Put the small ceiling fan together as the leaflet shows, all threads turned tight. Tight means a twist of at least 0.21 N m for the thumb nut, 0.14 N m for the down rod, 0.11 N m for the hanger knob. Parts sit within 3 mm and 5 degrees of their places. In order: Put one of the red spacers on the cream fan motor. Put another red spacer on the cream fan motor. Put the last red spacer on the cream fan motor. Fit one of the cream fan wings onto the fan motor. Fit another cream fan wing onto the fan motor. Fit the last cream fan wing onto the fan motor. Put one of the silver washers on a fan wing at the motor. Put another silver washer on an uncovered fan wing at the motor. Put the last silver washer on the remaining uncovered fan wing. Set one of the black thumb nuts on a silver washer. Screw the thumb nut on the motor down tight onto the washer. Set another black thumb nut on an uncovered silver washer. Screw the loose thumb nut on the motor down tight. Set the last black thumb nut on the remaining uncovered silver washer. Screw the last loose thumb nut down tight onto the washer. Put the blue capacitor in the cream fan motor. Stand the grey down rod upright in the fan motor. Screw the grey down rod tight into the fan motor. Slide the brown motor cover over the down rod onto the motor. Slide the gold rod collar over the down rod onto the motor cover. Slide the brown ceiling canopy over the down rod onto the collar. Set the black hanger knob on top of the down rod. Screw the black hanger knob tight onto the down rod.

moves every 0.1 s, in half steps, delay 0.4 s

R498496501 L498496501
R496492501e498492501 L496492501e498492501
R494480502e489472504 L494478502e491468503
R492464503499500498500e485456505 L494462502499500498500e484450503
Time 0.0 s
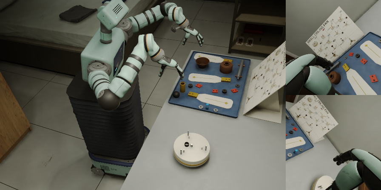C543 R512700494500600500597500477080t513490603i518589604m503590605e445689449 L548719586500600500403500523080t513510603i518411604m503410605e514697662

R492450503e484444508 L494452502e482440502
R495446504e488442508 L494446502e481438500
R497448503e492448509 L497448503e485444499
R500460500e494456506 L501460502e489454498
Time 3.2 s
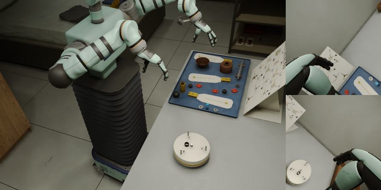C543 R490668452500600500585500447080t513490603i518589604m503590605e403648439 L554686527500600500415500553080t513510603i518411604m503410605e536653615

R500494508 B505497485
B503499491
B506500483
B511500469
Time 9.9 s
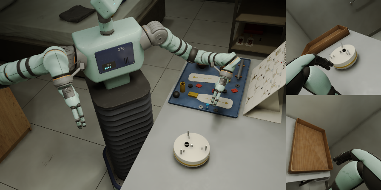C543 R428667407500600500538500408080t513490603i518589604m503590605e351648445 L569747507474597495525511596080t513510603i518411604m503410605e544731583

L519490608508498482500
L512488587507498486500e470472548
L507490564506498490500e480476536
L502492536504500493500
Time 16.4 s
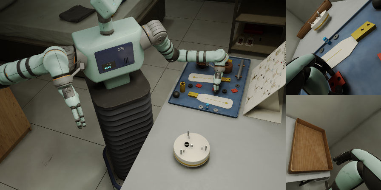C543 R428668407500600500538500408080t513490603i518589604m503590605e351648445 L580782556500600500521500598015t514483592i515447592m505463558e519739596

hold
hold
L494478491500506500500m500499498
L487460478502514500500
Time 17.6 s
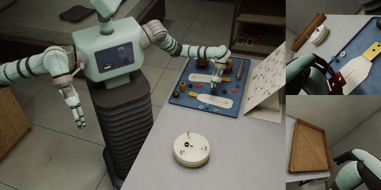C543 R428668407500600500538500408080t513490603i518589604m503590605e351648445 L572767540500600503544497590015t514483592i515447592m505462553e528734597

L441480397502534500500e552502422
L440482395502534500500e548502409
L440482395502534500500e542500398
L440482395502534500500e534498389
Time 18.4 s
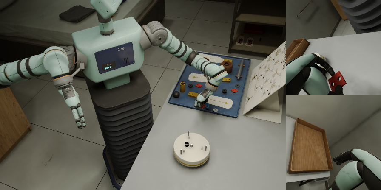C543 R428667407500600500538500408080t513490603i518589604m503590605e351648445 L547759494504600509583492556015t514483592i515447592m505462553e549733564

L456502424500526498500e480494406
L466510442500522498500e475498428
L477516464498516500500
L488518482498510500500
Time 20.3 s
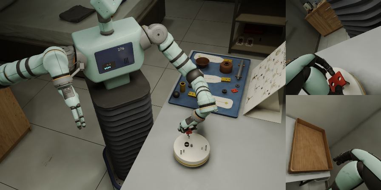C543 R428668407500600500538500408080t513490603i518589604m503590605e350648446 L528762460509599509598489518015t514483592i515447592m505462553e544732528

L503498503
hold
L500498502
L498500500
L498500500
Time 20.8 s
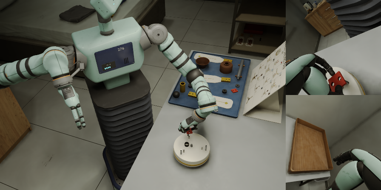C543 R428668407500600500538500408080t513490603i518589604m503590605e350648446 L529762460509599509598489518015t514483592i515447592m505462553e545732528

L498502500
L498502500
hold
L499500502
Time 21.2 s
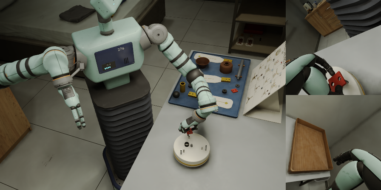C543 R428668407500600500538500408080t513490603i518589604m503590605e350648446 L529762460509599509598489518015t514483592i515447592m505462553e544732528

L500502502
L500502502
L500504502
hold
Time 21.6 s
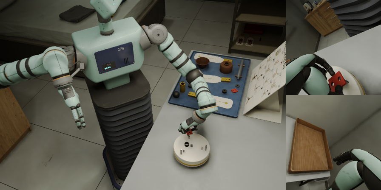C543 R428668407500600500538500408080t513490603i518589604m503590605e350648446 L529763460509599509598489518015t514483592i515447592m505462553e544732528

L500500502
hold
hold
hold
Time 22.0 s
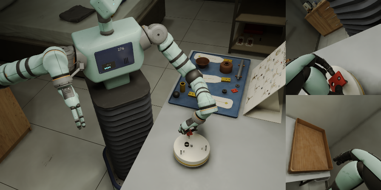C543 R428668407500600500538500408080t513490603i518589604m503590605e350648446 L529764460509599509598489518015t514483592i515447592m505462553e543733528

L499502502
L499508502
L499514502
L499514502
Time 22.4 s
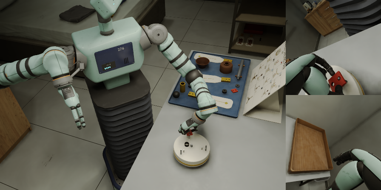C543 R428668407500600500538500408080t513490603i518589604m503590605e350648446 L529765460509599509598489518015t514483592i515447592m505462553e543733528

L500514502
L500514502
L499510502
L500506502
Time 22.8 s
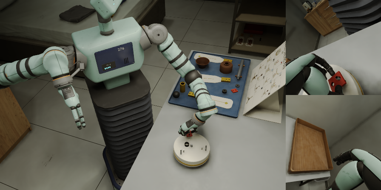C543 R428668407500600500538500408080t513490603i518589604m503590605e350648446 L529768460509599509598489518015t514483592i515447592m505462553e542734528

L500502502
hold
hold
Lt499497498i501507497
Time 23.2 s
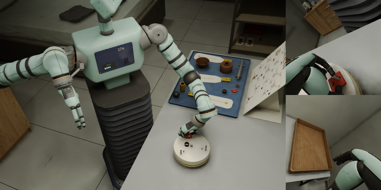C543 R428668407500600500538500408080t513490603i518589604m503590605e350648446 L529771460509599509598489518015t514483592i515447592m505462553e541735528

Lt499499499i500502499
Lt500501500i500499500
Lt500502500
Lt500503500i500498500
Lt500503500i500497500
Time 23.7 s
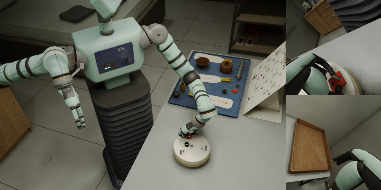C543 R428668407500600500538500408080t513490603i518589604m503590605e350648446 L529771460509599509598489518015t514483592i515447593m505462553e540735528

Lt498506499i499489499m500501504
Lt499506500i498488499m500502506
Lt499503499m500501507
Lt501500499m500500505
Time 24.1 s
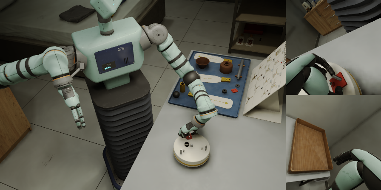C543 R428668407500600500538500408080t513490603i518589604m503590605e350648446 L529771460509599509598489518019t514485592i515445593m505462553e541735528

Lt500498500m500500504
Lt500498500
Lt500499500
hold
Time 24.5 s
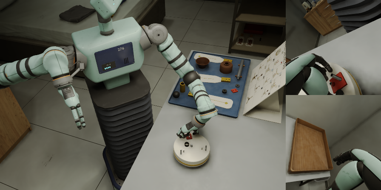C543 R428668407500600500538500408080t513490603i518589604m503590605e350648446 L529771460509599509598489518028t513490591i514433592m505464560e541735528

hold
L500490502
L500480502e503498495
L499472502
L499468502
L500464502
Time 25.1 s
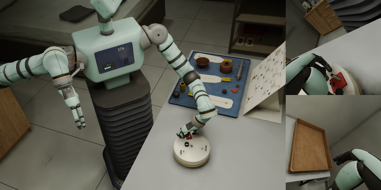C543 R428668407500600500538500408080t513490603i518589604m503590605e350648446 L529771460509599509598489518027t513488591i513433592m505464562e541735528

L501462506
L504464524500494500500
L511468545499488502500
L518480570497484503500e517506574
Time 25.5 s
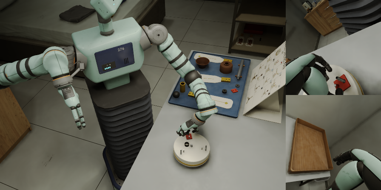C543 R428668407500600500538500408080t513490603i518589604m503590605e351648446 L529765460509599509598489518027t513488591i513433592m505464562e544733528

L521492592497482503500e510514596
L525500607499482502500e504512614
L529506614499482502500e496508622
L529508616497482503500e483504627
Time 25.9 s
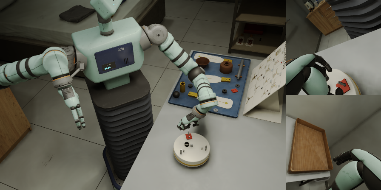C543 R428668406500600500538500408080t513490603i518589604m503590605e350648446 L531758467509599508597490524027t513488591i513433592m505464562e549732538

L529512616499482502500e470500626
L529512616499480502500e460496620
L530512618498482500500e449494615
L530514618498482500500e440490604
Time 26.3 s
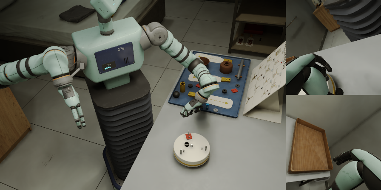C543 R428667407500600500538500408080t513490603i518589604m503590605e350648445 L536759490506600506592492538027t513488591i513433592m505464562e547734565

L532514618499482502500e434486594
L532516618499482502500e431484582
L532520618498482500500e430484570
L531522616498482500500e431484557
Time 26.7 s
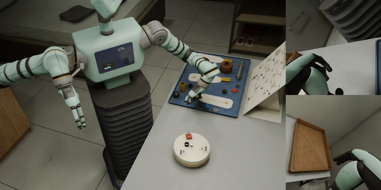C543 R428668407500600500538500408080t513490603i518589604m503590605e351648445 L543761515504600504586495551027t513488591i513433592m505464562e536733591

L531524616499480502500e437486546
L529526608499482502500e446490533
L527530598500484500500e458496520
L521532579500486500500
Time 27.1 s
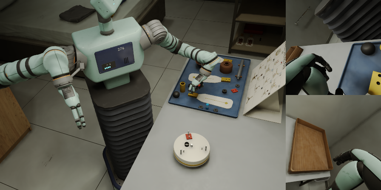C543 R428668407500600500538500408080t513490603i518589604m503590605e351648445 L550765541502600502578497562027t513488591i513433592m505464562e520730607

L516534560500488500500
L509532539500492500500
L505524521500496500500
L502512508502498500500
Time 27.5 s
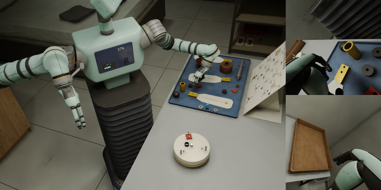C543 R428668407500600500538500408080t513490603i518589604m503590605e351648445 L556772563500600500569500572027t513488591i513433592m505464562e511728612

L499502502
L498498500
hold
hold
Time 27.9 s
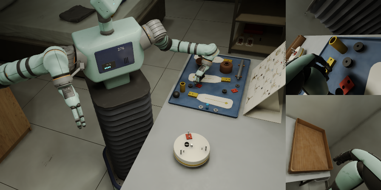C543 R428668407500600500538500408080t513490603i518589604m503590605e351648445 L558778570500600499565501576027t513488591i513433592m505464562e509730611

hold
L500512502500498500500
L500526502
L499530502e493522479
L499528502t500497500i500503500
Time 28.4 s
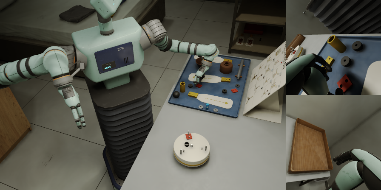C543 R428668407500600500538500408080t513490603i518589604m503590605e351648445 L558778570500600500565500576027t513488591i513433592m505464562e509730611

L500520500t501495500i500505500
L498512500
L498506500i501505500
Li501505500
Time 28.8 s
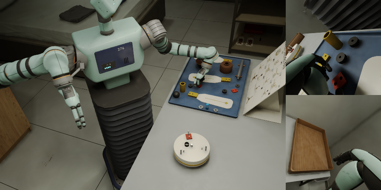C543 R428668407500600500538500408080t513490603i518589604m503590605e351648445 L558785570500600500565500576026t513488591i513433592m505464562e508734607

Lt500499500i501505500
Lt499504500i500505500
Li500505500
Li500505500
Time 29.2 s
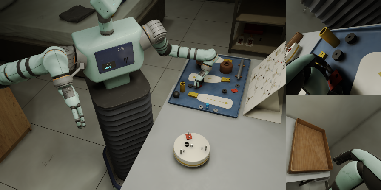C543 R428668407500600500538500408080t513490603i518589604m503590605e351648445 L558787570500600500565500576019t514483591i514440592m505464562e507735606

Li501505500
Li501505500
Li501505500
Lt500499500i500501500
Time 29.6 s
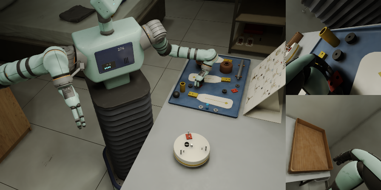C543 R428668407500600500538500408080t513490603i518589604m503590605e351648445 L558787570500600500565500576019t513486591i515445592m505464562e507735606

L500492502t500496499i500501498
L500488502t500493499i500503498m500500498
L498482500t501493499i501505497m500500497
L498476500i501506497
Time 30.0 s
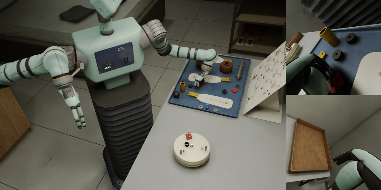C543 R428668407500600500538500408080t513490603i518589604m503590605e351648445 L558787570500600500565500576018t513487591i515450592m505464562e507735606

L498472500t500495498i501509496m500500497
L500472500i501508496m500500497
L500476502
L498480500
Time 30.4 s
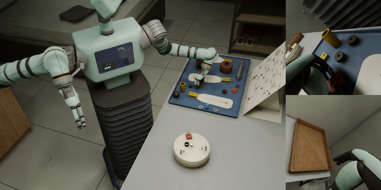C543 R428668407500600500538500408080t513490603i518589604m503590605e351648445 L558784570500600500565500576015t514483592i515447592m506464559e508733608

L498486500m500500497
hold
hold
hold
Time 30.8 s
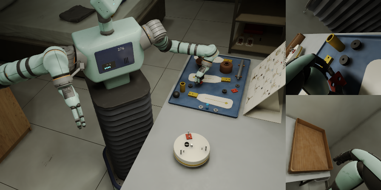C543 R428668407500600500538500408080t513490603i518589604m503590605e351648445 L558779570500600500565500576015t514483592i515447592m506464557e509730611

L502478489500492500500m500499499e500500500
L507456476502484500500e505494503
L509448453502478500500
L510450428502472500500
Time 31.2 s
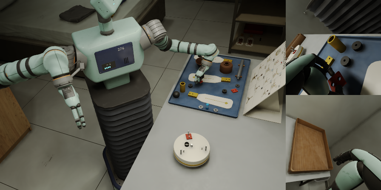C543 R428668407500600500538500408080t513490603i518589604m503590605e351648445 L558778570500600500565500576015t514483592i515447592m506464554e509730611

L509452406504468501500
L507454389504466501500e538518470
L499460381504464501500t498496497m500499499e539526456
L492464377502464501500e541526449
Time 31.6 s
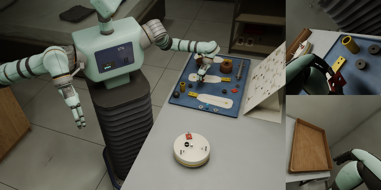C543 R428667407500600500538500408080t513490603i518589604m503590605e351648445 L560768560500600502551498586015t514483592i515447592m506463553e511729611

L485468374502466501500e544526442
L479474377502468501500e547526436
L475476376502468501500e546526425
L471480377502466501500e542526416
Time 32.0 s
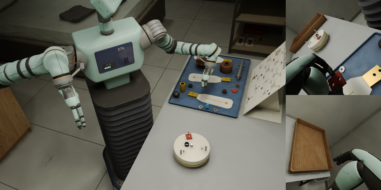C543 R428667407500600500538500408080t513490603i518589604m503590605e351648445 L560760535498600507527494596015t514483592i515447592m505462553e521733603

L465482379500468502500e536524409
L461484378500468500500e532522398
L458488381500468500500e521522390
L454490381500470502500e508520385
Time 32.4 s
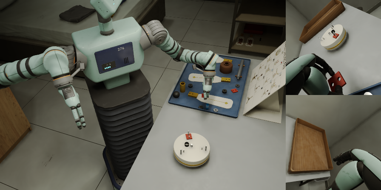C543 R428668407500600500538500408080t513490603i518589604m503590605e351648445 L555755508495599509503491600015t514483592i515447592m505462552e531738586

L448494383500470502500e494518380
L446496385500470502500e480514379
L443500388500470502500e466510383
L439504389500470500500
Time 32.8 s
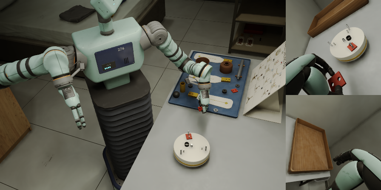C543 R428668407500600500538500408080t513490603i518589604m503590605e351648445 L546753481491599509479489597015t513483592i515447592m505462552e537743563

L438510395500470500500
L441514405498472500500
L449518424498478500500
L460524442498482500500
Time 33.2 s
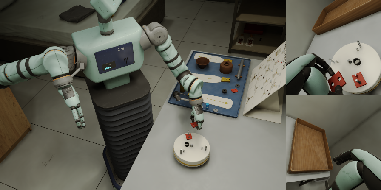C543 R428668407500600500538500408080t513490603i518589604m503590605e351648445 L534754456488599508458487590015t513483592i515447592m505462552e531745537

L473526465498486500500e492492475
L486524483500490500500e504494489
L497514495
L500502500498498500500
